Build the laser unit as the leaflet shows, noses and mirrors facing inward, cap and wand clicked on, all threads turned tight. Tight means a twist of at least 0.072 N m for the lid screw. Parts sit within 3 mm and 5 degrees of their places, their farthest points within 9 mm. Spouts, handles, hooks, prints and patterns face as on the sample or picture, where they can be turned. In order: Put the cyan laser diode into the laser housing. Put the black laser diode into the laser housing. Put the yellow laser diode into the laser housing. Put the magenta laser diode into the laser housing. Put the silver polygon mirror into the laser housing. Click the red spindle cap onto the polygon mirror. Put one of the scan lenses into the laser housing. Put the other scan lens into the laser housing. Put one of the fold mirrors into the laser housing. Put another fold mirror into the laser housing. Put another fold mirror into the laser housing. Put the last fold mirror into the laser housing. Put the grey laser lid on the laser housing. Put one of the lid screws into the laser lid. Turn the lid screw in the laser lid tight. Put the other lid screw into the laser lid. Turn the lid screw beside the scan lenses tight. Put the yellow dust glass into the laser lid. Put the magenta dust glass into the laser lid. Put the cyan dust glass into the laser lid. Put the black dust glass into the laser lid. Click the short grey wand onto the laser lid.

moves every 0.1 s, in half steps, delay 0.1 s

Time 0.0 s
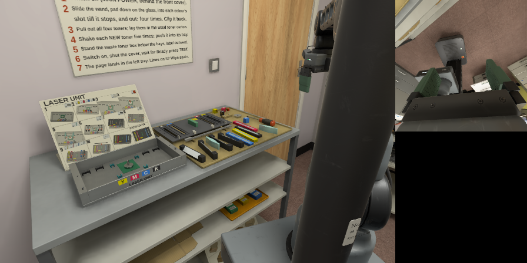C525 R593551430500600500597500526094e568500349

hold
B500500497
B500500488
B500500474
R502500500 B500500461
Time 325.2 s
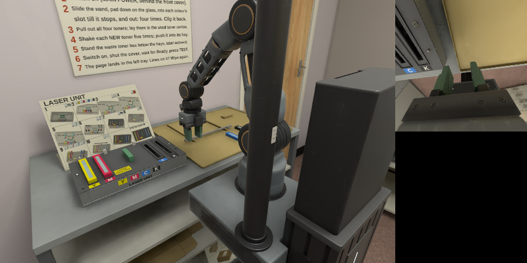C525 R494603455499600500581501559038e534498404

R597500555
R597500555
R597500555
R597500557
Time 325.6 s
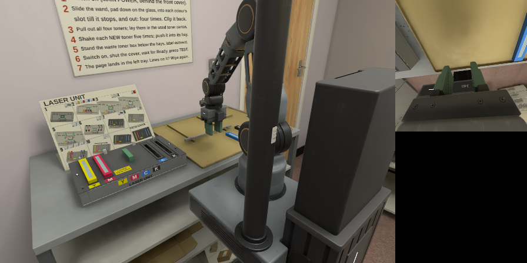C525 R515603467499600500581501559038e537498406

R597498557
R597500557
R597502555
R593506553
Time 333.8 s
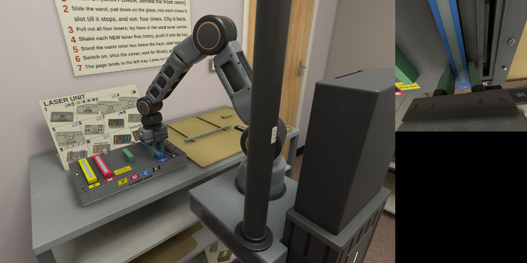C525 R451612439500600500581500559030e508507410

hold
R502486502
R506470504500500500508
R520458512
R538458523
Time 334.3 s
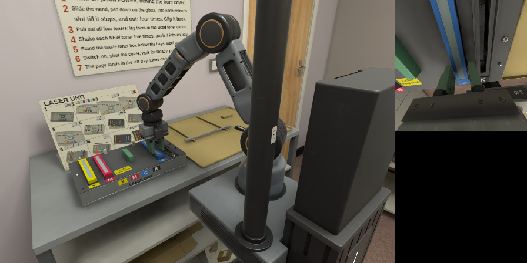C525 R453607440500600500581500559030e512505409

R563472539
R581490549
R591498553
R595498555
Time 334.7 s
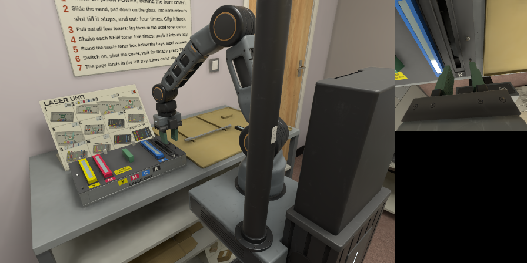C525 R469603450499600500581501559038e522501409

R595500557
R593502557500498498500
R595500557
R595500557
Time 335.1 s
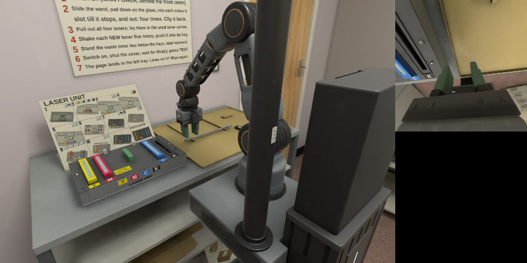C525 R490603462499600499580501559038e530500410

R595500559
R593502557
R593500557
R595500557502498500500
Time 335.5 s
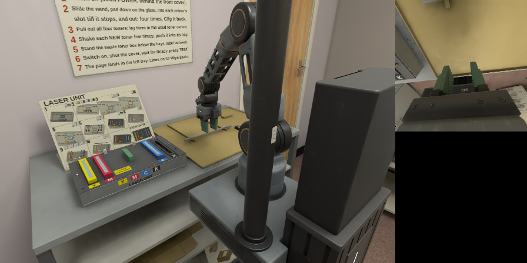C525 R510603475499600500580501559038e534500413

R595500559
R595502559
R595502559
R595502557
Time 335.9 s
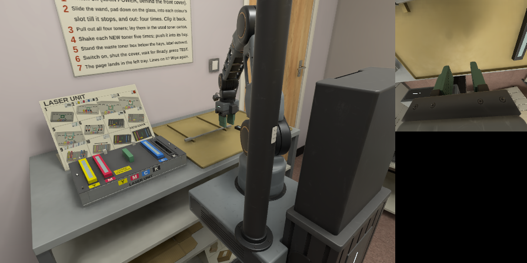C525 R531603487499600500580501560038e539502420

R595500559
R595500559
R593502557500498498500
R589508555
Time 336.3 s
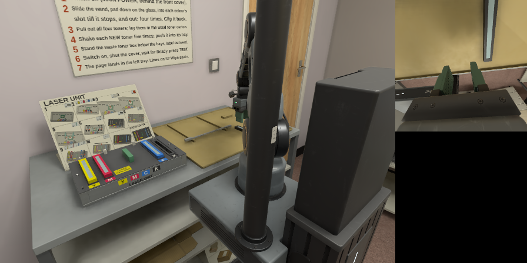C525 R551603499499600500580501561038e545506429

R573526545
R553546533
R528556520
R512558508
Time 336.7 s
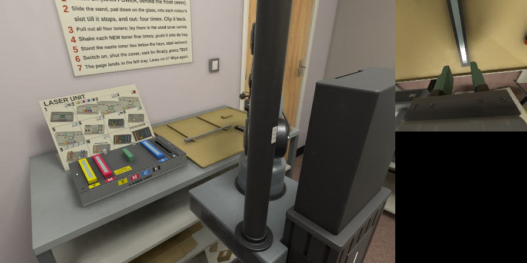C525 R563611507499600500579501561038e551513439

R502540502
R498518500
R498504500
hold
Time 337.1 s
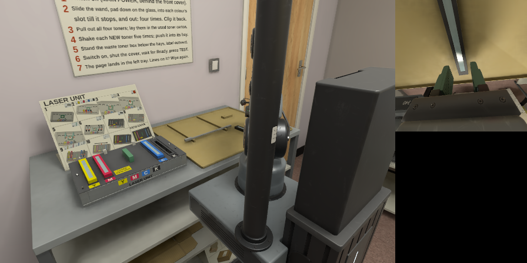C525 R563617507500600500579500561038e551515441

hold
R500506500
R500516500
R500532500
R500542500
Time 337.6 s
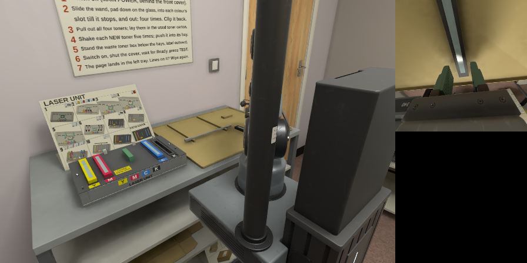C525 R563620507500600500579500561038e552516443

R500536500
R500522500
hold
R498502500
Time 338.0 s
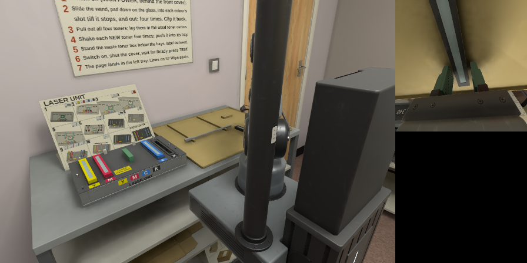C525 R563626507500600500579500561038e552519446

R498500500500500500492
R500500500
hold
hold
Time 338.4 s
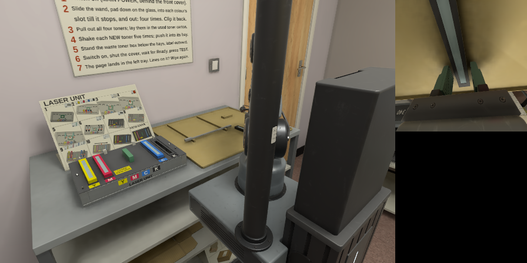C525 R563626507500600500579500561037e552519446

hold
R500500500500500500492
hold
R500500500500500500492
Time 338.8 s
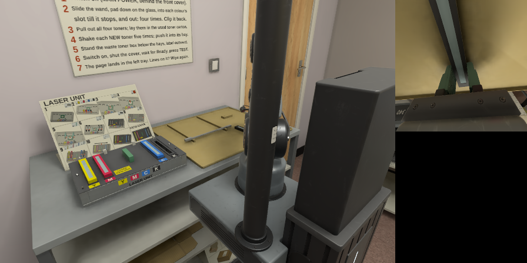C525 R563626507500600500579500561026e552519446

hold
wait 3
R500490500
R500476500
R500450500
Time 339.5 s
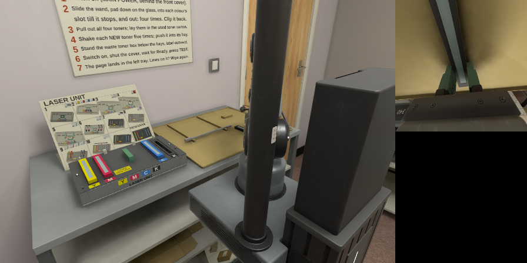C525 R563624507500600500579500561025e552518445

R498426500
R494414496
R484414490
R460436477
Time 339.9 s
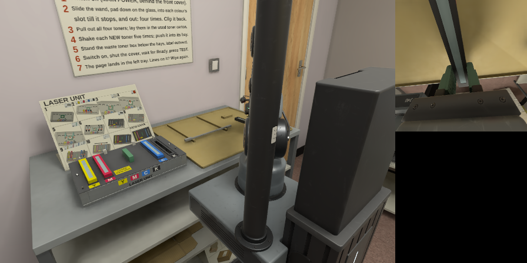C525 R562608507500600501579500561025e550510436

R435464463
R417486451
R409496445
R405498443
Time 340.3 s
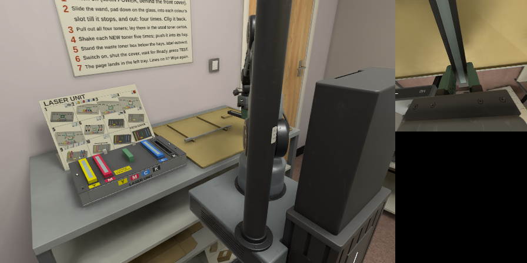C525 R548601498500600500579500561025e543504426

R403500443500502500500
R403500445
R403500445
R405500443
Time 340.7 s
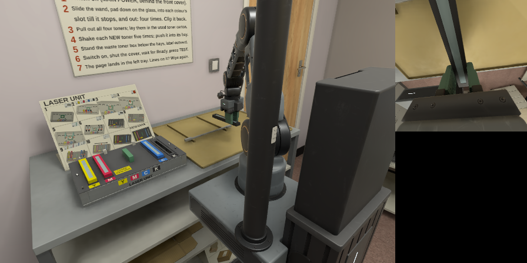C525 R527601485501600501580499560025e537501417

R405502445
R403502445
R403500443
R403500443498502502500
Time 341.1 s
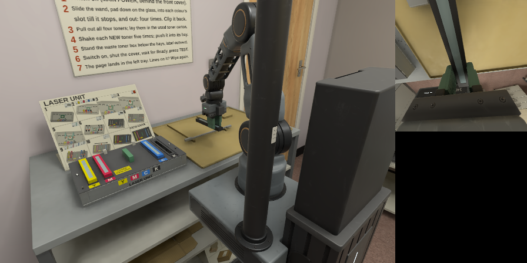C525 R506601473501600501580499560025e533500411

R403500445
R403500445
R403500445500500502500
R403500445
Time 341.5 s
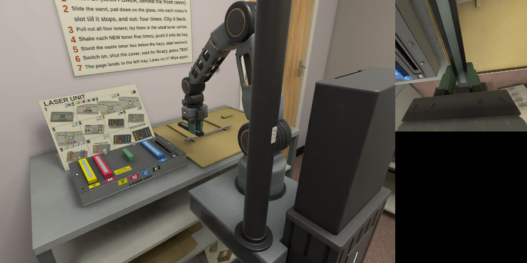C525 R485601461500600500581500559025e528500409

R405502447
R413512451
R427520459500502502500
R452530475
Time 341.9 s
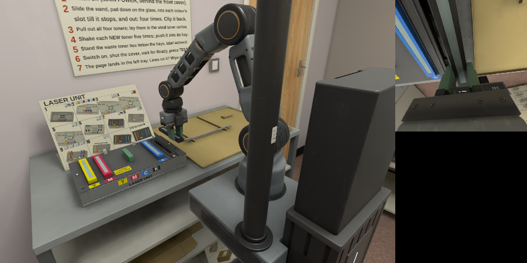C525 R466603449500600500581500559025e519502409

R476534488
R490526496
R498514498
R500504500
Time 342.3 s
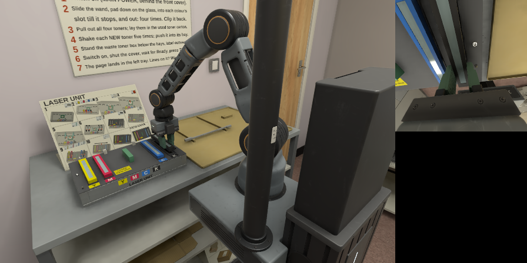C525 R461608447500600500581500559025e515504411

hold
hold
hold
R500504500
R500508502
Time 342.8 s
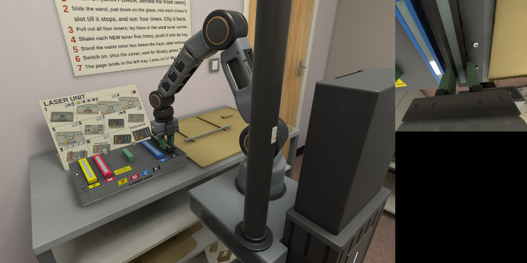C525 R461609447499600500581500559025e515504411

R500512502
R500514500
R500510500
R500506500
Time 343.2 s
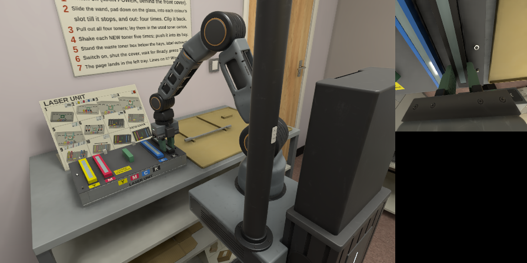C525 R461612447500600500581500559025e514505412

hold
hold
R500502500500500500510
R500502500500500500505
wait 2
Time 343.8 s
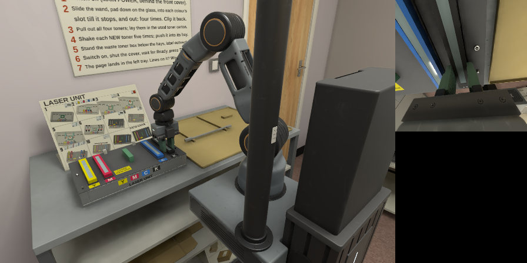C525 R461612447500600500581500559030e513505412

hold
hold
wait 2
R502484502
R504470504500496500506
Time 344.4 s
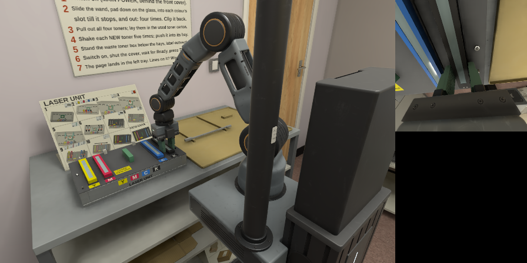C525 R461611447500600500581500559030e514505412

R514460520500486500500
R527460538500474500500
R543472561500458500500
R555488579500444500500
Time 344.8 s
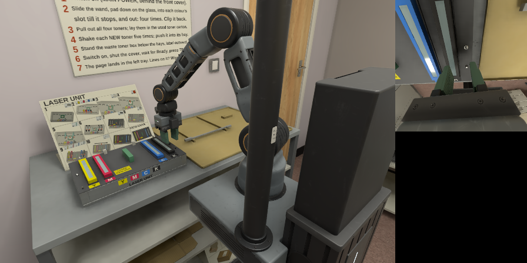C525 R467603455499600500568501574036e520503412

R563498587500438500500
R565500589500436500500
R565500589502436498500
R565502589502436498500
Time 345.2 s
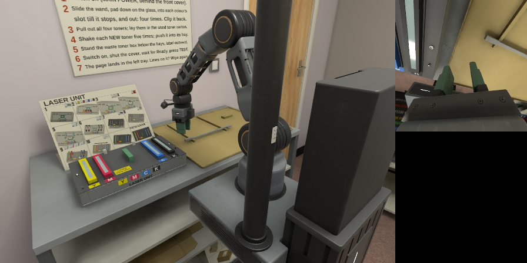C525 R481602474499600500527500596036e523504419

R565502591502436500500
R563500589500436500500
R565500591500436498500
R563502591502436498500
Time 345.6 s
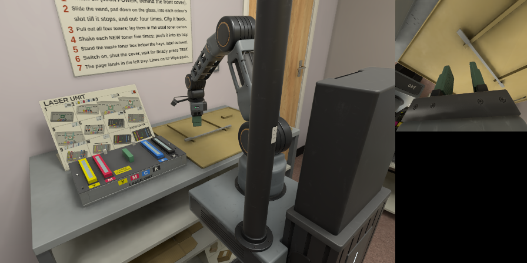C525 R495602494499600499479500598036e525508429

R557510581502442500500
R551520569502450500500
R537534549500464500500
R518540528500480500500
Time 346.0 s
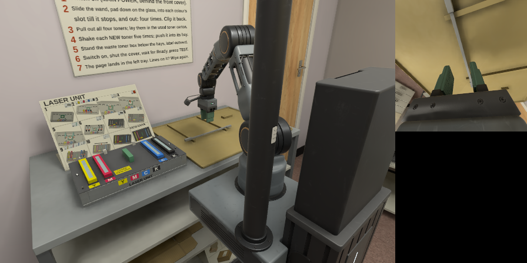C525 R506607509499600500445500584036e528514439

R504528510
R500514502
hold
hold
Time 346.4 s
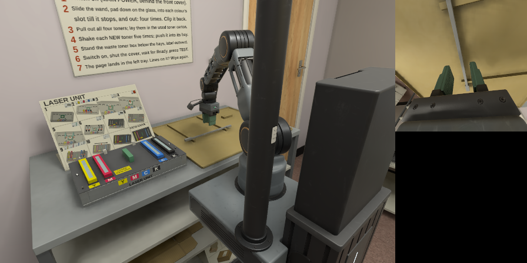C525 R507611510499600500442500582036e528516442

hold
R498506500502500500484
R498514498
R498530498
R498542498
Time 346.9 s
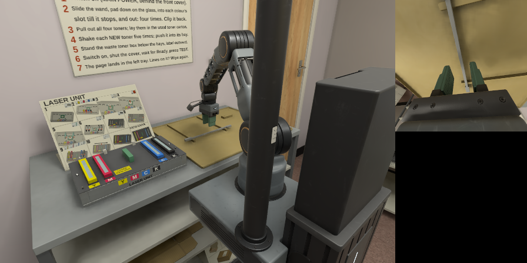C525 R506613510499600501442499582033e527517443

R500548500
R500546500
R500534500
R500522500
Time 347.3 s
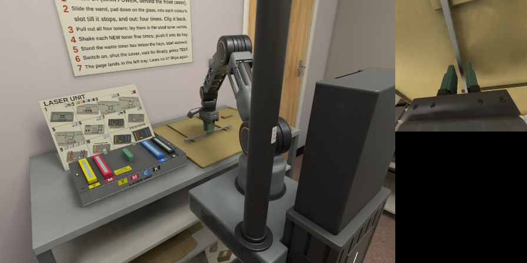C525 R506623510499600501442499582020e526521447

R500510498
hold
hold
R500500502500500500480
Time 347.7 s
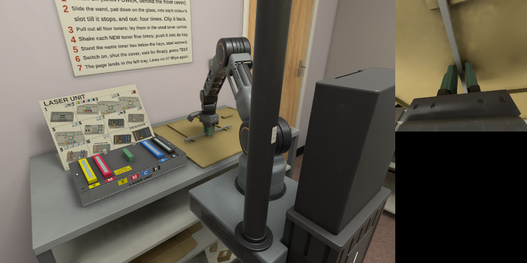C525 R506625510499600501442499582020e526521447

hold
hold
hold
hold
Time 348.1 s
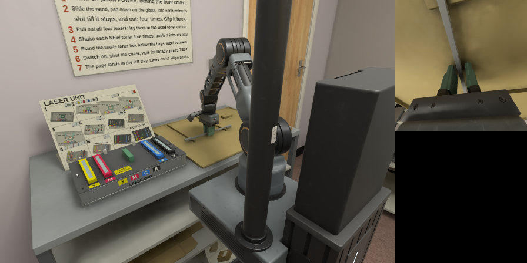C525 R506625510499600501442499582011e526522447

hold
hold
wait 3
R500488500
R500474500
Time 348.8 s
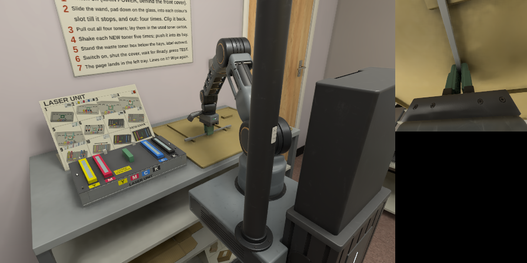C525 R506625510499600501442499582007e526521447

R500448498
R500426498
R496416496498506500500
R488424494498512500500
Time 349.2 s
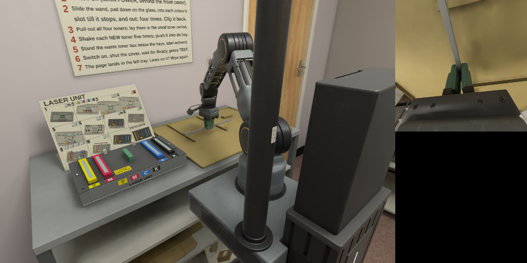C525 R506612510499600501443499582007e527515441

R476450488500520500500
R468476480500530500500
R462492479500536500500
R460498479500538500500
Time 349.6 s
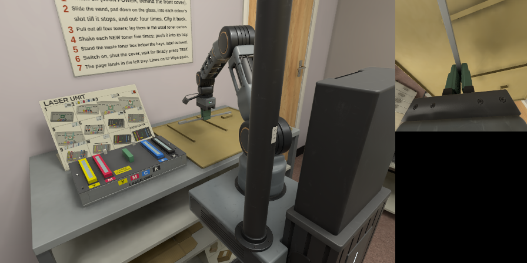C525 R500603507499600501459499591007e526512436

R460500477500538500500
R460500475500538500500
R460500475500538500500
R458500477500538500500
